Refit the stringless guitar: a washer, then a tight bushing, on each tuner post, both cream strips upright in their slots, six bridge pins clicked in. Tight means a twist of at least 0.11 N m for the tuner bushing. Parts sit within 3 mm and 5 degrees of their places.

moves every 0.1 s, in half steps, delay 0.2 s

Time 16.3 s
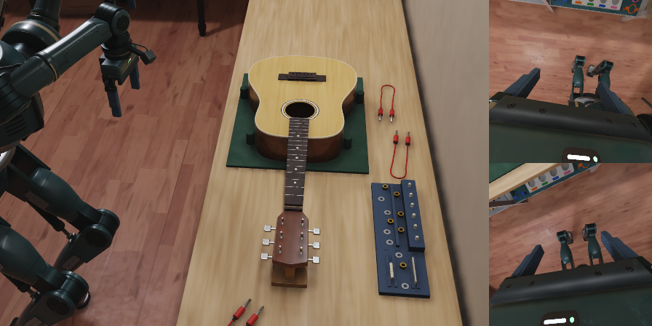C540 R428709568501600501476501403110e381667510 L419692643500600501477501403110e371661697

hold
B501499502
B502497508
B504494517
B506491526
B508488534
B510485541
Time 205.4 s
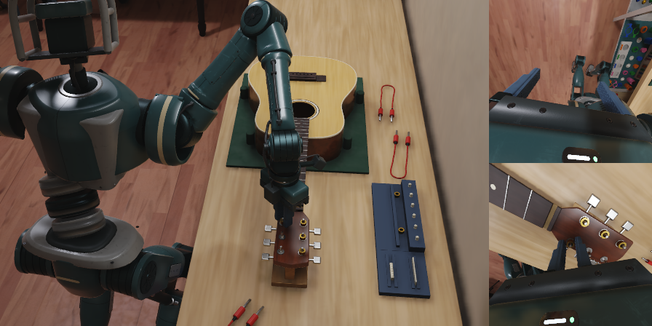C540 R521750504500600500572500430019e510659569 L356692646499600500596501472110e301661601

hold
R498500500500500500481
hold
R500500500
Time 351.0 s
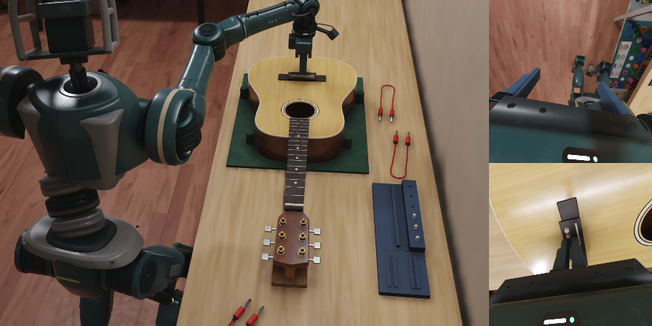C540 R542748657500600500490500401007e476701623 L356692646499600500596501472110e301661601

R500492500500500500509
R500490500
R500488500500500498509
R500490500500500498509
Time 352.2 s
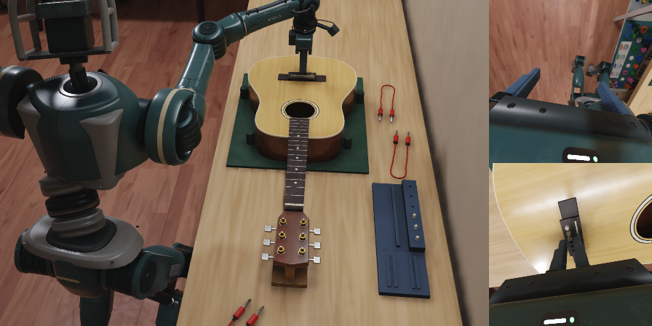C540 R542744657500600500490500401015e476700622 L356692646499600500596501472110e301661601

R506500511
R510502521
R507508517
R501510506
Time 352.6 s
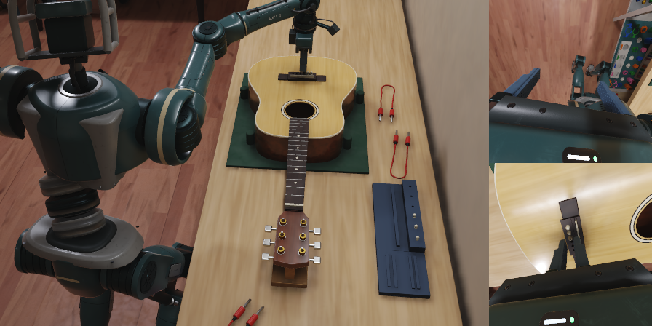C540 R543744659500600500489500401015e479700622 L356692646499600500596501472110e301661601

R500510500
R500510500
R500512500
R500512500
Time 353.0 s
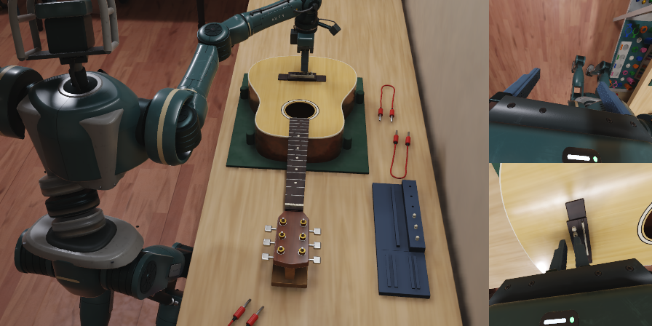C540 R544746660500600500490500401015e480701622 L356692646499600500596501472110e301661601

R500512500
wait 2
R500498500
R501484496e501484496
R513474471
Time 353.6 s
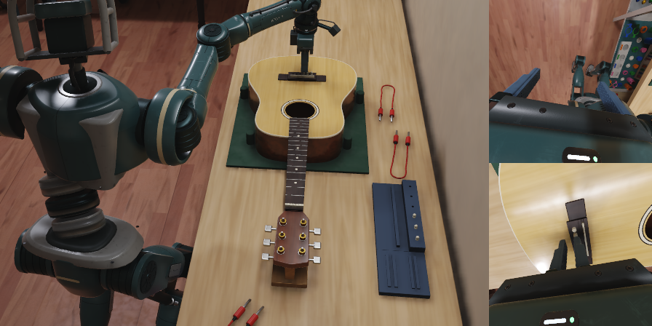C540 R544746660500600500490500401015e480701622 L356692646499600500596501472110e301661601

R526474440
R536484418
R540492407
R541494403e511486494
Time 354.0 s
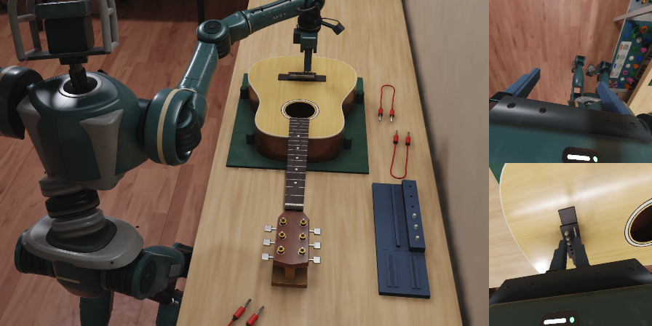C540 R547742651500600501490501401015e479698621 L356692646499600500596501472110e301661601

R541496401e517484491
R541500401
R543502403
R543502403
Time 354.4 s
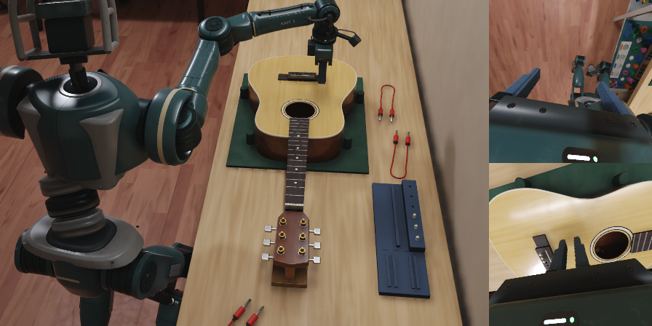C540 R556741630500600501490501401015e483695620 L356692646499600500596501472110e301661601

R541504403
R541504403e543492480
R541506403e548490475
R541508403e551492470
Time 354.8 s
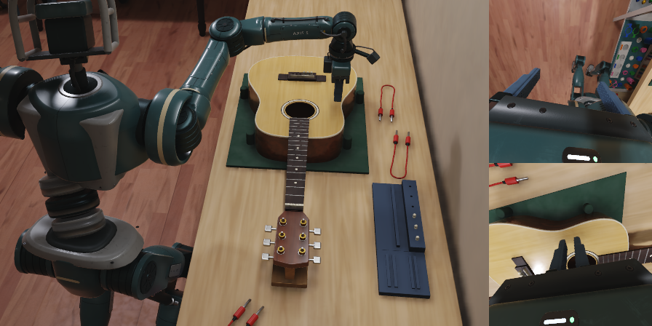C540 R565742608500600501490501401015e492694616 L356692646499600500596501472110e301661601

R543508403e553498468
R541508401e556496463
R541510403e557500459
R541512403e556500453
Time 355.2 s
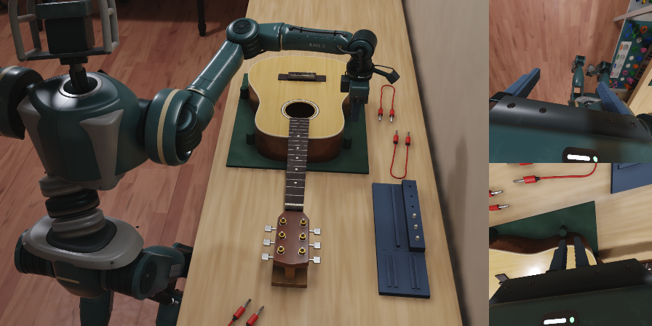C540 R573743590500600501490501401015e501693610 L356692646499600500596501472110e301661601

R541512403e556502449
R541514403e557504443
R543516405e557506436
R541518405e551510436
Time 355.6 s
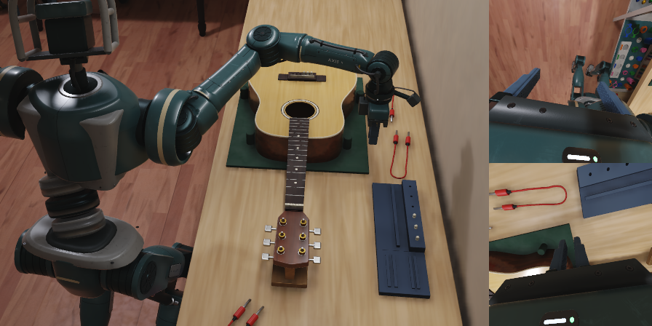C540 R583746565499600501490501401015e518693596 L356692646499600500596501472110e301661601

R539520405e550512430
R539524405e547516424
R540528407e542520421
R537534414498500498500e538522422
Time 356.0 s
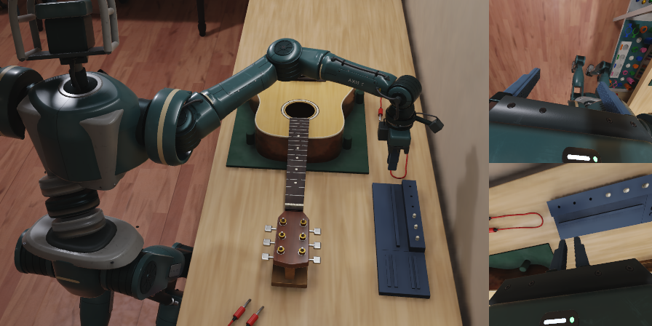C540 R592750544499600501490501401015e529695580 L356692646499600500596501472110e301661601

R533538425
R523536449
R513530471
R506518489
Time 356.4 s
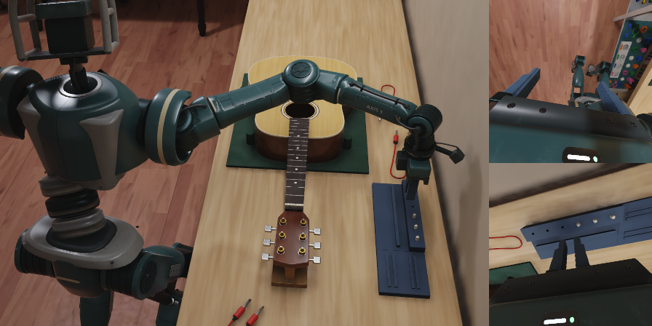C540 R599758526499600500490500401015e536701565 L356692646499600500596501472110e301661601

hold
hold
hold
R500514500
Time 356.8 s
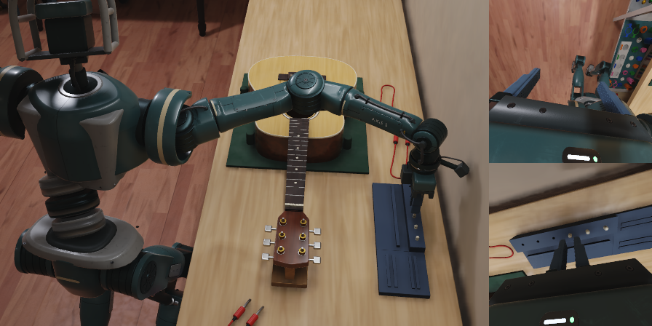C540 R601761524500600500490500401015e536702563 L356692646499600500596501472110e301661601

R500526500
R500526498
R498520500
R498514500
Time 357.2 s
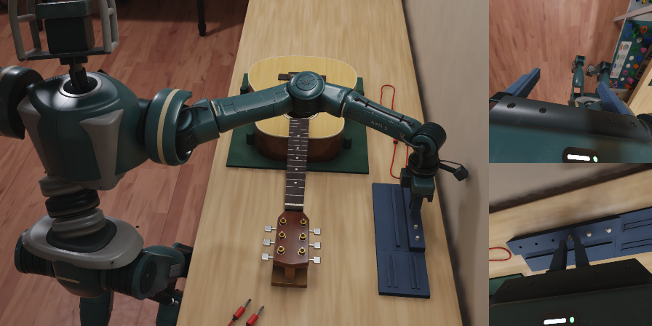C540 R601765524500600500490500401015e537704563 L356692646499600500596501472110e301661601

R500508500
R502504500
R500502500
R500502500
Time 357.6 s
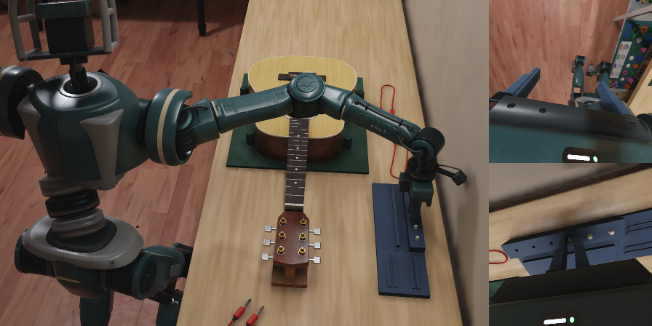C540 R601767524500600500490500401015e537705563 L356692646499600500596501472110e301661601

hold
hold
hold
R500500500500500500485
hold
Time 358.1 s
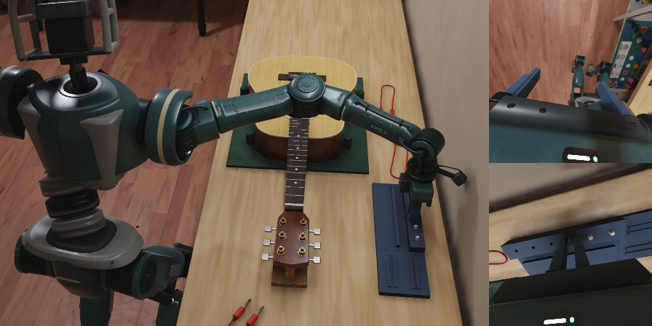C540 R601768524500600500490500401015e537705563 L356692646499600500596501472110e301661601

hold
hold
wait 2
R500490500
R500478500
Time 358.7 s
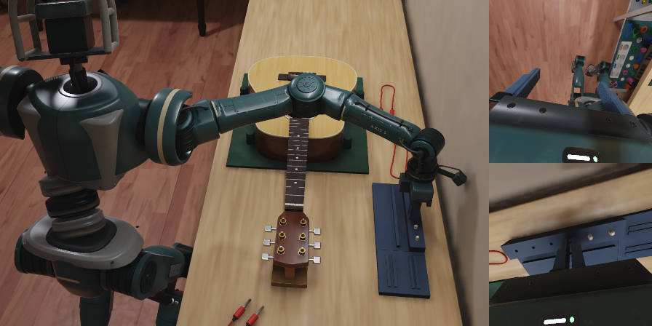C540 R601768524500600500490500401006e537705563 L356692646499600500596501472110e301661601

R500466500
R499460504
R491450520
R481442538e483464540
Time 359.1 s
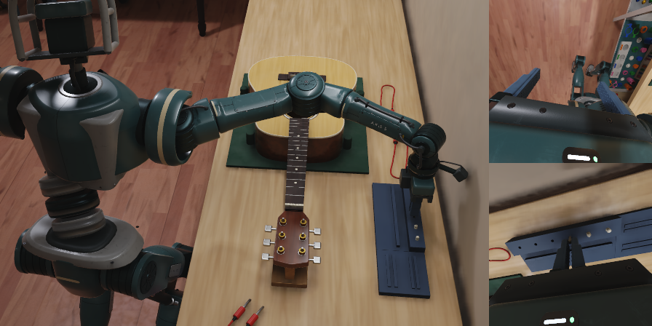C540 R601762524500600500490500401006e536702564 L356692646499600500596501472110e301661601

R471442562
R462448578
R460456589
R458464591
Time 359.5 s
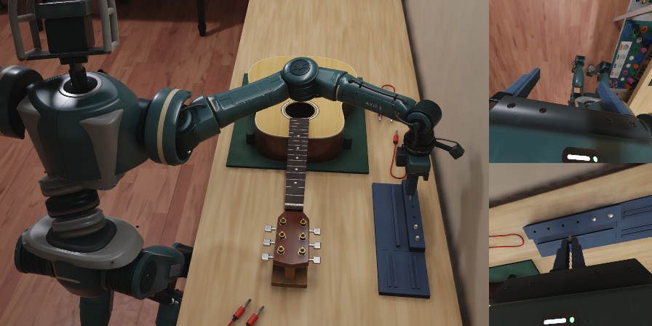C540 R596750534501600500490500401006e531695577 L356692646499600500596501472110e301661601

R456470594
R454472594e445480567
R454476594
R455478596
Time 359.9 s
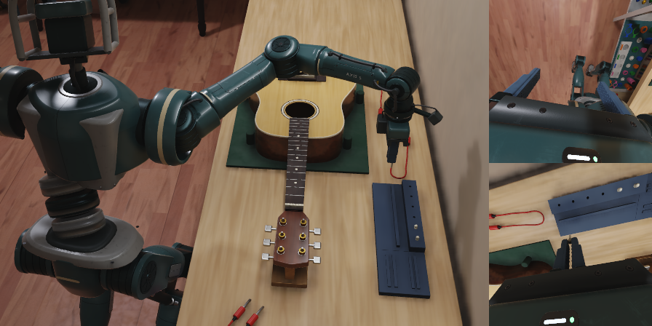C540 R586742555500600499490500401006e519691594 L356692646499600500596501472110e301661601

R457482597
R457484595
R454486594
R455486596e438498540
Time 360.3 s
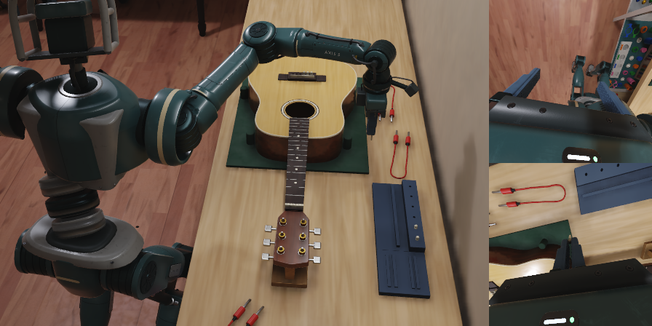C540 R577737576500600499490499401006e506691606 L356692646499600500596501472110e301661601

R455488598e441496533
R455490598
R455492596
R455494596502500500500
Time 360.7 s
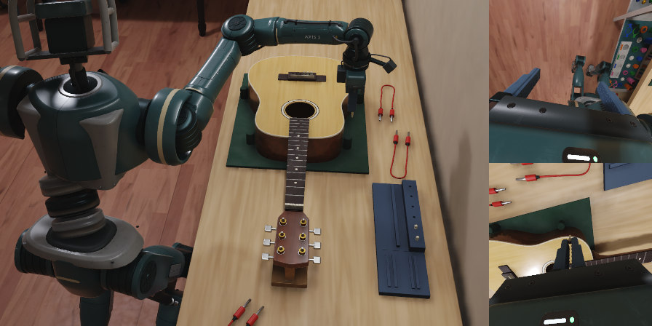C540 R567735597500600499490499401006e493691615 L356692646499600500596501472110e301661601

R455494596
R455496598
R455498598e459502512
R455502598
